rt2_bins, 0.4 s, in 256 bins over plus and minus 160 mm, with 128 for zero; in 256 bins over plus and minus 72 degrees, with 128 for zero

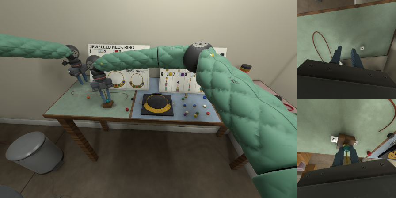R 611 319 43, -31 -21 -93, 55 -83 0, 20. L 790 573 39, 0 0 -100, 96 -28 0, 30. Head 7 41. Camera 147 18 488, 75 9 -66, 12 -99 0

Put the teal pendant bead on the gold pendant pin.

0 128 128 127 128 128 128 228 127 128 128 128 128 128 186 128 128
